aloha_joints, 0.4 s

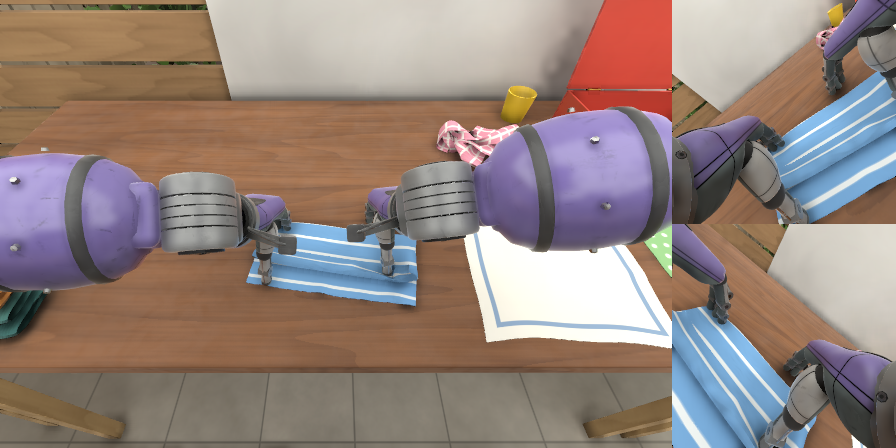R joints 125 38 -113 119 -141 65 -90, 515 -73 16, 2 0 -100, 99 14 2, 93, tips 15 -8 124, 21 100 125, 4 100 125, -12 101 122. L joints 109 47 -96 123 36 -71 79, 499 99 16, 1 0 -100, -99 14 -1, 92, tips 15 7 124, 21 -100 126, 4 -101 125, -13 -101 121. Torso joints 332. Base. Head 0 49. Camera 190 0 429, 66 0 -75, 0 -100 0
[1.905, 0.820, -1.674, 2.152, 0.627, -1.245, 1.377, 0.96, 0.015, 0.007, 0.124, 0.021, -0.100, 0.126, 0.004, -0.101, 0.125, -0.013, -0.101, 0.121, 2.176, 0.663, -1.977, 2.069, -2.454, 1.132, -1.565, 0.97, 0.015, -0.008, 0.124, 0.021, 0.100, 0.125, 0.004, 0.100, 0.125, -0.012, 0.101, 0.122, 0.332, 0.000, 0.000, 0.000, -0.001, 0.851]

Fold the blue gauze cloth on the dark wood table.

[1.933, 0.827, -1.705, 2.176, 0.628, -1.246, 1.403, 0.96, 0.015, 0.007, 0.124, 0.021, -0.100, 0.125, 0.004, -0.100, 0.125, -0.013, -0.100, 0.121, 2.182, 0.670, -1.984, 2.094, -2.463, 1.143, -1.550, 0.94, 0.014, -0.005, 0.124, 0.021, 0.100, 0.125, 0.004, 0.099, 0.125, -0.012, 0.101, 0.122, 0.330, 0.000, 0.000, 0.000, -0.001, 0.851]
